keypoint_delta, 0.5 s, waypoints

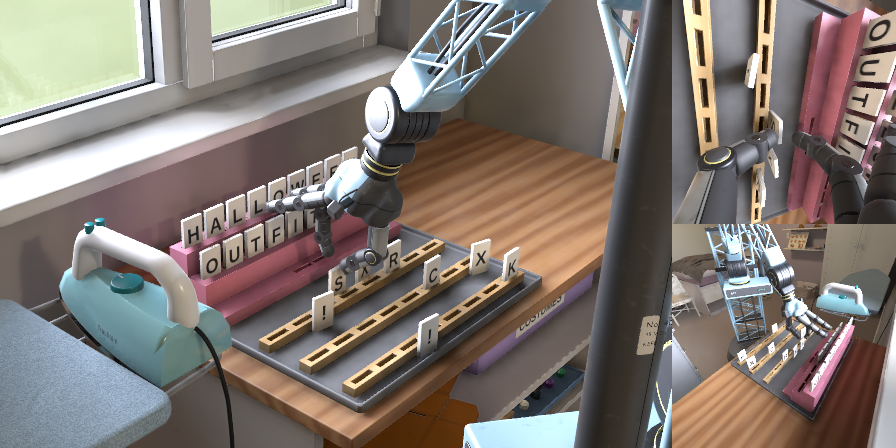R 19 732 1386, -30 93 22, -74 -38 56, 18, tips 0 -21 176, 30 127 155, 0 20 178, -30 127 155. Camera 823, 1 44 90, 100 -2 0

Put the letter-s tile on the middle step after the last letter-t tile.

R501525501t500500500i500501499m500500500r500501499
